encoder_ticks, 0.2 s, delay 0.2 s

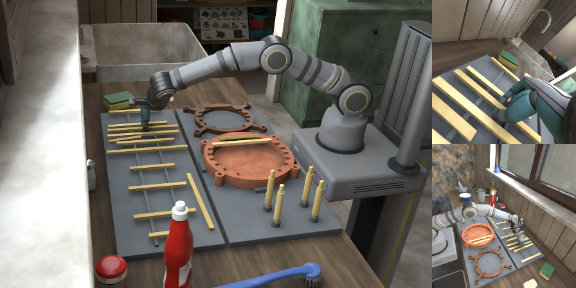R joints 10 58 1 57 -43 58 105, 629 -196 38, 15 0 -99, 0 -100 0, 6, tips 13 26 104, 13 53 105, 5 37 62. Torso joints 538. Base. Camera 793 1138 779, -25 -82 -51, -97 25 6
2162,2705,2055,2696,1556,2709,3239,6,13,26,104,13,53,105,5,37,62,538,0,0,2048

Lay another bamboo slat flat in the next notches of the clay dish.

2162,2704,2054,2697,1556,2708,3240,1,13,30,104,13,49,105,5,37,62,538,0,0,2048
